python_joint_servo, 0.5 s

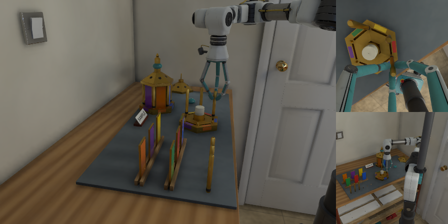R joints 105 95 -108 119 -93 89 39, 322 -420 122, -4 0 -100, -96 26 3, 10, tips 0 -10 199, 11 6 200, -10 6 200. Torso joints 418. Base. Camera 915 326 441, -42 -82 -38, -89 45 2
arm.servo_j([1.830, 1.665, -1.893, 2.076, -1.621, 1.551, 0.681])
arm.gripper.move(0.010)
arm.move_thumb(0.000, -0.010, 0.199)
arm.move_index(0.011, 0.006, 0.200)
arm.move_middle(-0.010, 0.006, 0.200)
torso.move(0.418)
base.move(0.000, 0.000, 0.000)

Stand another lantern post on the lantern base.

arm.servo_j([1.858, 1.662, -1.838, 2.081, -1.582, 1.625, 0.688])
arm.gripper.move(0.023)
arm.move_thumb(0.000, -0.017, 0.199)
arm.move_index(0.016, 0.010, 0.200)
arm.move_middle(-0.015, 0.009, 0.199)
